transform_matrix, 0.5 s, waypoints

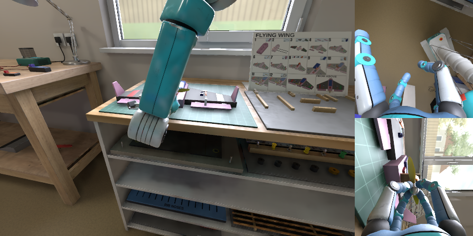R 557 -313 73, 71 -71 3, -51 -48 71, 14, tips 0 -12 123, 14 0 123, 0 15 123, -13 0 123. L 397 253 196, 0 0 -100, 24 -97 0, 26, tips 0 20 123, 96 0 108, 0 -19 123, -93 0 111. Base. Head -36 28. Camera 151 -53 231, 72 -52 -46, -58 -81 0
right matrix: 0.488 -0.511 0.707 0.557 0.520 -0.481 -0.706 -0.313 0.701 0.713 0.031 0.073; gripper: 0.014; thumb: 0.000 -0.012 0.123; index: 0.014 0.000 0.123; middle: 0.000 0.015 0.123; ring: -0.013 0.000 0.123
left matrix: 0.971 0.240 -0.001 0.397 0.240 -0.971 -0.002 0.253 -0.001 0.001 -1.000 0.196; gripper: 0.026; thumb: 0.000 0.020 0.123; index: 0.096 0.000 0.108; middle: 0.000 -0.019 0.123; ring: -0.093 0.000 0.111
base: 0.000 0.000 0.000
head: -0.621 0.481

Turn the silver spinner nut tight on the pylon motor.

right matrix: -0.249 -0.658 0.711 0.557 -0.206 -0.681 -0.703 -0.313 0.946 -0.321 0.035 0.074; gripper: 0.000; thumb: 0.000 -0.008 0.121; index: 0.007 0.000 0.120; middle: -0.001 0.008 0.120; ring: -0.007 0.000 0.120
left matrix: 0.971 0.240 -0.001 0.397 0.240 -0.971 -0.001 0.253 -0.001 0.001 -1.000 0.196; middle: 0.000 -0.020 0.123; ring: -0.095 0.000 0.109
head: -0.619 0.481
